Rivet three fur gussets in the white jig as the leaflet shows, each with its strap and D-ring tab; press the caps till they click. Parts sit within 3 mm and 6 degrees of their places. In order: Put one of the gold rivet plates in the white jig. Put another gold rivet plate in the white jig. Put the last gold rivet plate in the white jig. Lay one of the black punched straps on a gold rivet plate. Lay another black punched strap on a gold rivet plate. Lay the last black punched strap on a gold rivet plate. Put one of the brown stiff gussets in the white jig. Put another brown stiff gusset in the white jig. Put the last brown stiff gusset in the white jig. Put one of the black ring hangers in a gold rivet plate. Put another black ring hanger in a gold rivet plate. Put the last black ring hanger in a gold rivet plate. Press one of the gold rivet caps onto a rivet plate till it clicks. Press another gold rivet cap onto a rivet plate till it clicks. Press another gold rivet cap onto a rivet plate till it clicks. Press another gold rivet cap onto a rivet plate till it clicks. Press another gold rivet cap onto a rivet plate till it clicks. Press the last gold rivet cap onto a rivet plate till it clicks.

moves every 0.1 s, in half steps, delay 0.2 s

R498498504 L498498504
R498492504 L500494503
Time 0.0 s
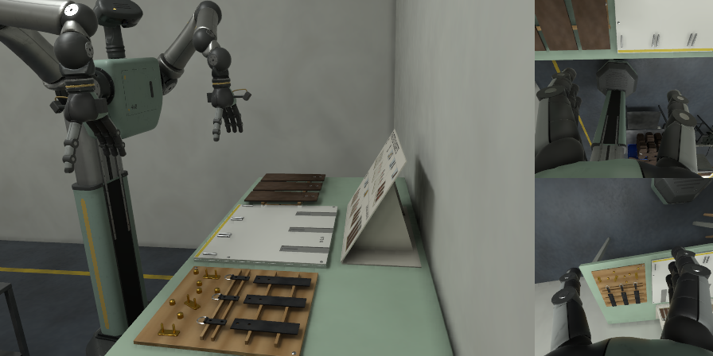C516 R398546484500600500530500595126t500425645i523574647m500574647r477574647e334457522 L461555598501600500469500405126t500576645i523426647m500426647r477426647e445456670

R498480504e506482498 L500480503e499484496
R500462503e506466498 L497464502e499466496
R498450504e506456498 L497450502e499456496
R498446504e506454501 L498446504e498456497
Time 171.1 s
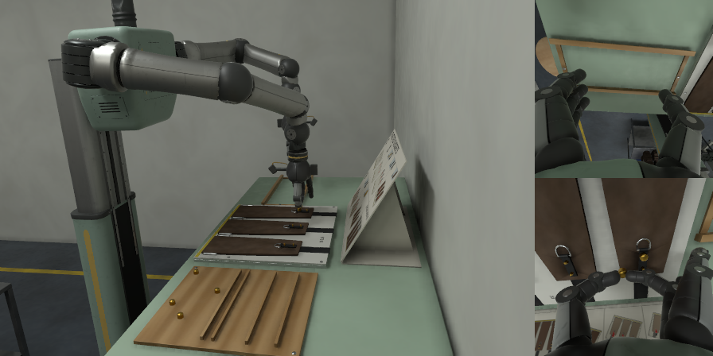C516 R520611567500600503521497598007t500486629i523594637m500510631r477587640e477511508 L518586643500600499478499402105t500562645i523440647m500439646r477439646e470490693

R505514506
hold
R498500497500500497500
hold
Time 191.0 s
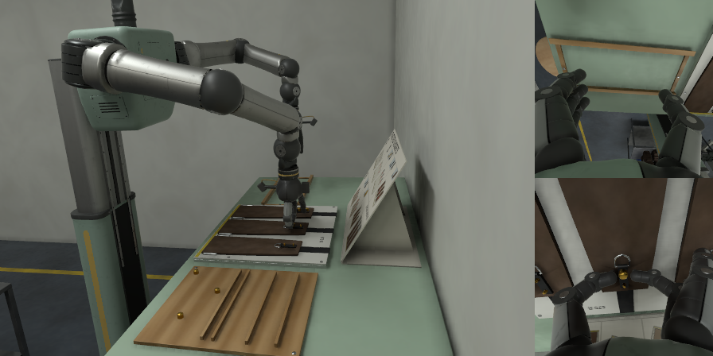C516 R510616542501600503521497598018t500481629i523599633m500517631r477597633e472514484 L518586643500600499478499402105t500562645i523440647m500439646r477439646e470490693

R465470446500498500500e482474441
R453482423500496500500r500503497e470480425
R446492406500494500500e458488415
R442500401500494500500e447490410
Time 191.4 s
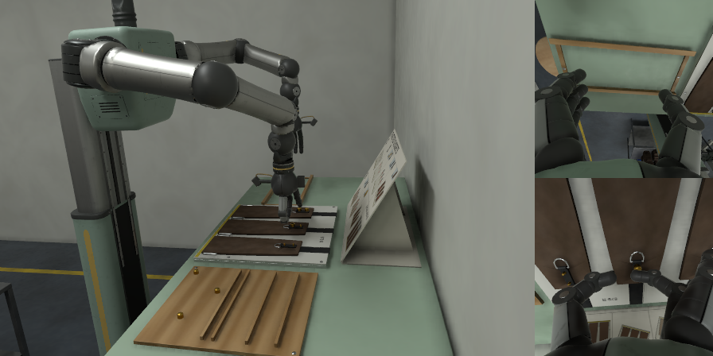C516 R506610534502600503520497598018t500481629i523602630m500517631r477599632e470510476 L518587643500600499478499402105t500562645i523440647m500439646r477439646e470490693

R440500400500494500500e441488412
R441498402500494500500e435490418
R441498402r500504496e429492423
R441500402500496500500e424490429
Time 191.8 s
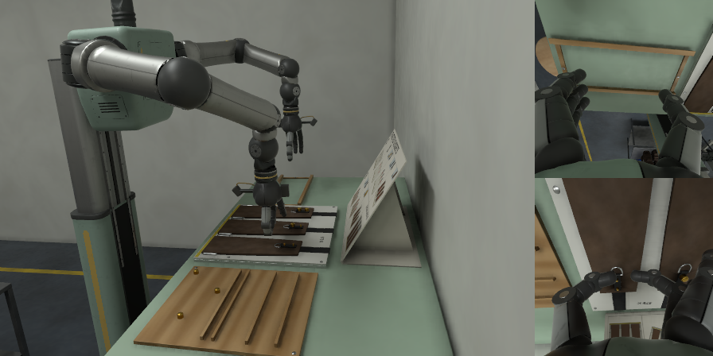C516 R494610512502600503515497599018t500481629i523602629m500517631r477600632e459507456 L518587643500600499478499402105t500562645i523440647m500439646r477439646e470490693

R439500399500494500500e419484433
R440500400501494502500
R441500402501494502500
R441498402500494500500
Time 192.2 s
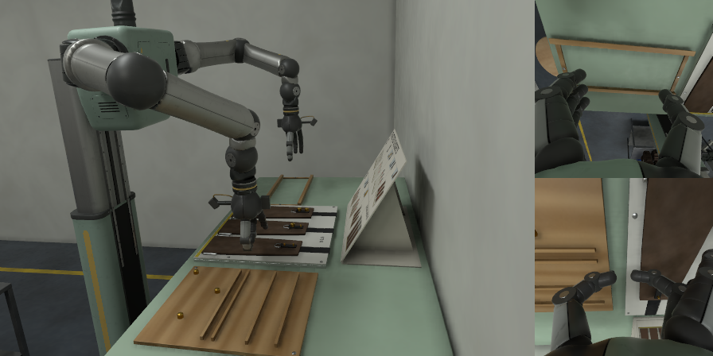C516 R482610491502600503512496599018t500481629i523602629m500517631r477600632e442504439 L518587643500600499478499402105t500562645i523440647m500439646r477439646e470489693

R441500402
R446510408498496501500
R455520424498496501500
R471526454
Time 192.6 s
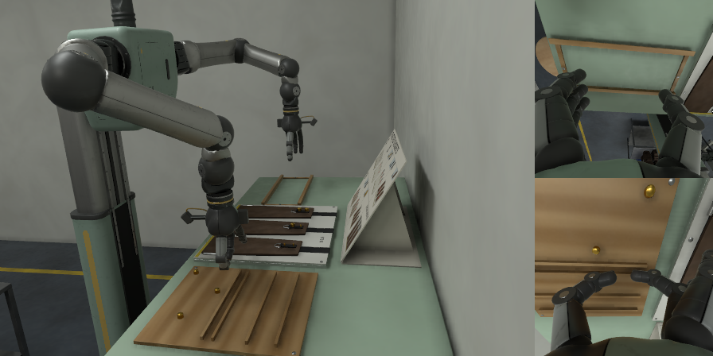C516 R470610469502600504508496600018t500481629i523602629m500517631r477600632e420502428 L518586643500600499478499402105t500562645i523440647m500439646r477439646e470490693

R492528486
R499518498
hold
hold
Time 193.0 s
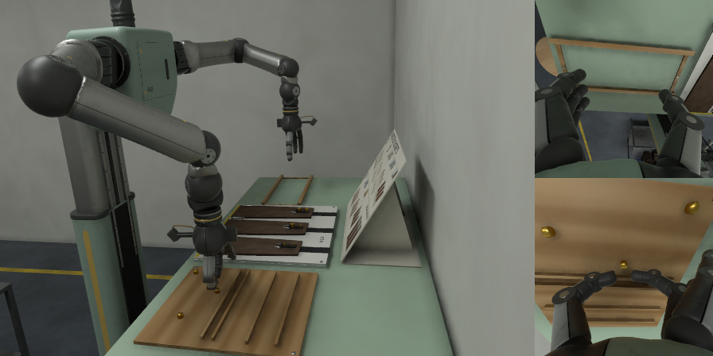C516 R465616461502600503507497600018t500481629i523602629m500517631r477600632e412503425 L518586642500600499478499402105t500562645i523440647m500439646r477439646e470490693

hold
R497508502500498500500e511496502
R495518504
R498520504
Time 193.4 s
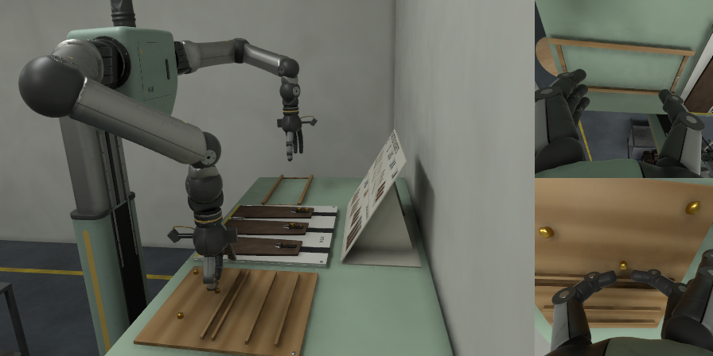C516 R465617461502600503507497600018t500481629i523602629m500517631r477600632e412503425 L518586643500600499478499402105t500562645i523440647m500439646r477439646e470490693

R498520501
hold
R497502500
hold
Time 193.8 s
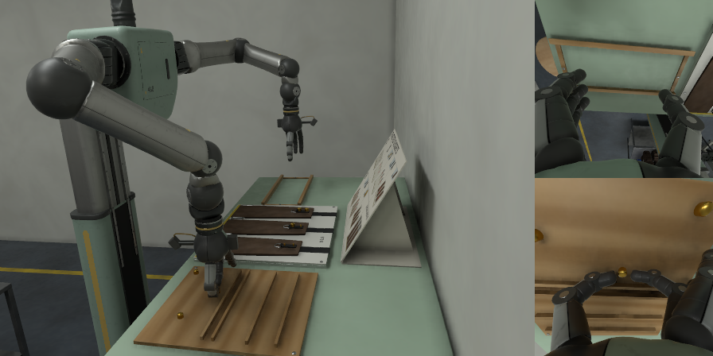C516 R465621461501600503506497600018t500481629i523602629m500517631r477600632e414504426 L518586643500600499478499402105t500562645i523440647m500439646r477439646e470489693

hold
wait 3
R500500503
hold
R498498501
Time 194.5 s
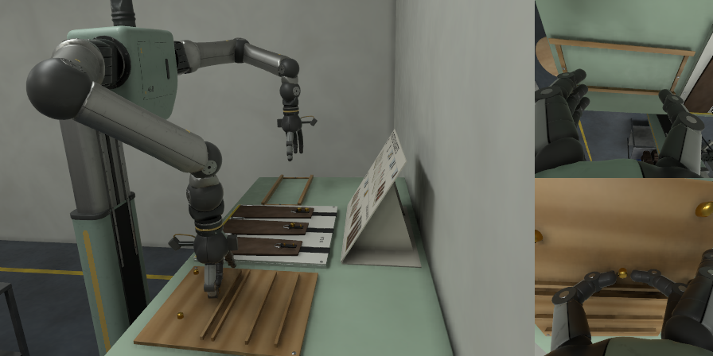C516 R465621461501600503506497600018t500481629i523602629m500517631r477600632e414504426 L518586643500600499478499402105t500562645i523440647m500439646r477439646e470489693

hold
hold
R499498498
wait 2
R497498500
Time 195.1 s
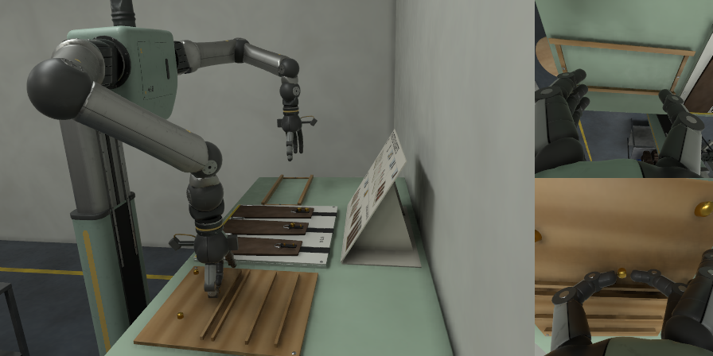C516 R465621462501600503506497600018t500481629i523602629m500517631r477600632e414504426 L518586643500600499478499402105t500562645i523440647m500439646r477439646e470489693

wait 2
Rt500502500m500498500r500503497
Rt500505500m500495500
Rt500505500
Rt500505500m500495500
Rt500504500m500495500
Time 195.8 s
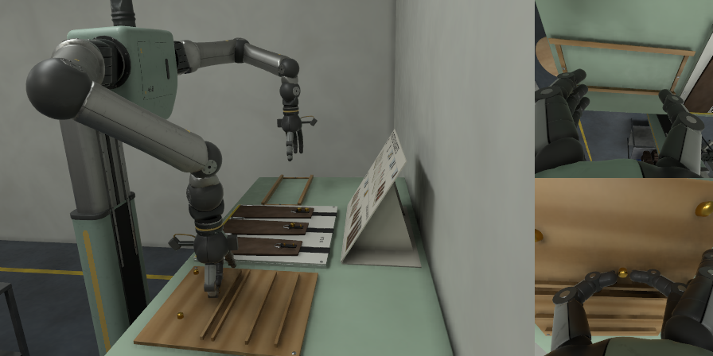C516 R465621461501600503506497600015t500483629i523602629m500515631r477599632e414504426 L518586643500600499478499402105t500562645i523440647m500439646r477439646e470489693

Rt500504500m500495500
Rt500499499m500499499
Rt500501498i500497503m500496497r500501499
R498498501i500494505r500499501
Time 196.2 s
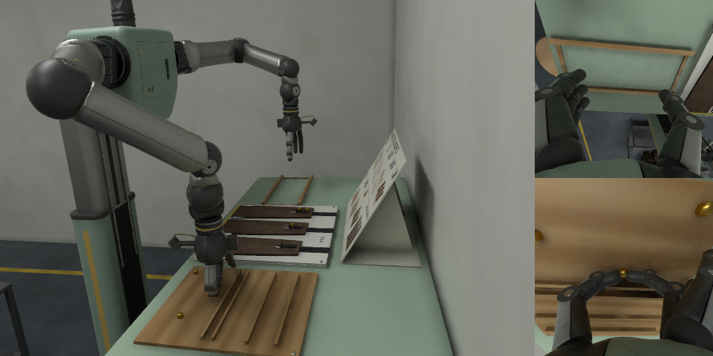C516 R465621461501600503506497600007t500487630i523602629m500511631r477599632e414504426 L518586643500600499478499402105t500562645i523440647m500439646r477439646e470489693

R498486501t500503498i500494505m500495498r500497502
R498474501i500494505r500497502
R500464503i500494505
R503458508r500495504
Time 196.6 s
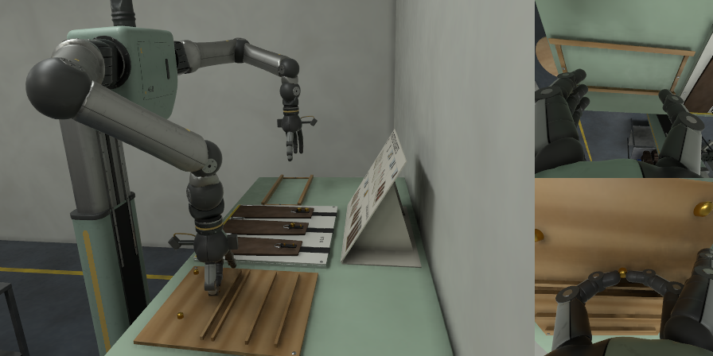C516 R465620461501600503506497600007t500486629i523598633m500510631r477597634e414504426 L518586643500600499478499402105t500562645i523440647m500439646r477439646e470489693

R511464519500502500500i500499501r500494504
R522474533r500496503
R533484552501502502500r500499500
R544492567501504502500m500495497r500499500
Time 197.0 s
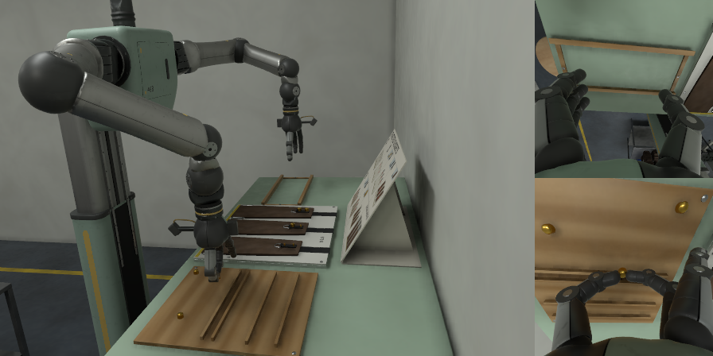C516 R466612463502600503506497600007t500486629i523593637m500510631r477592638e413502425 L518586643500600499478499402105t500562645i523440647m500439646r477439646e470489693

R551498577500506500500e588506535
R556498588499506498500r500497502e597504545
R556498588500504500500
R556498588500504500500
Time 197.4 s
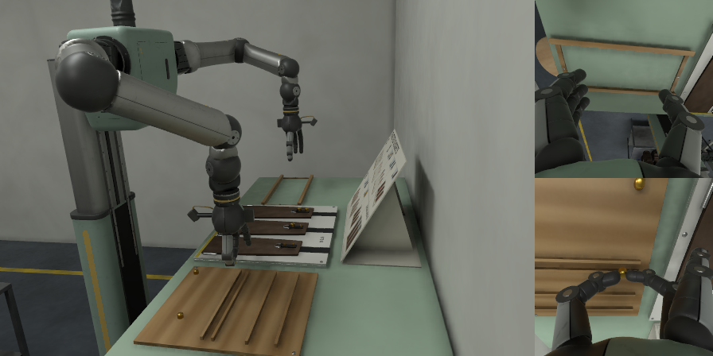C516 R477610479501600503510496599007t500486629i523594637m500510631r477589639e433503433 L518586643500600499478499402105t500562645i523440647m500439646r477439646e470489693

R555498586502506499500
R555498586502506499500
R557498585e573510570
R557500585499504498500e570508575
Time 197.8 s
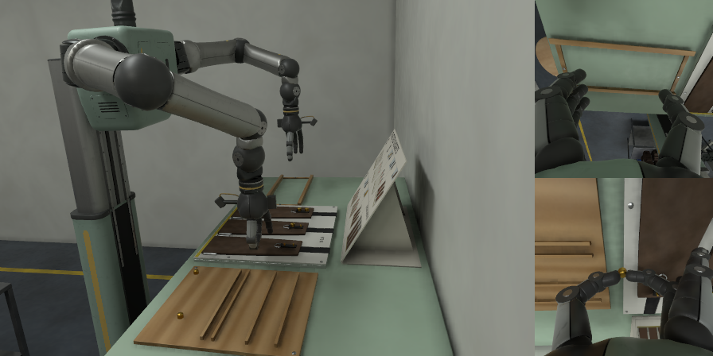C516 R490610499501600504514496599007t500486629i523594637m500510631r477587641e450506446 L518586643500600499478499402105t500562645i523440647m500439646r477439646e470489693

R559498588499506498500e569506584
R556498588
R555498586502504499500
R554498584502506499500
